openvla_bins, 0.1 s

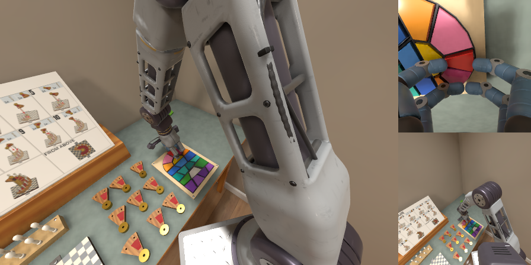R -116 86 638, 12 63 77, -69 -50 52, 32, tips 19 -30 132, 18 18 131, -18 8 127, -18 -8 128. Base. Head -12 44. Camera 1322, 0 -72 -70

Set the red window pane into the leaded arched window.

128 127 127 128 128 128 62 128 126 129 128 131 129 128 128 128 128 128 128 128 128 128 128 128
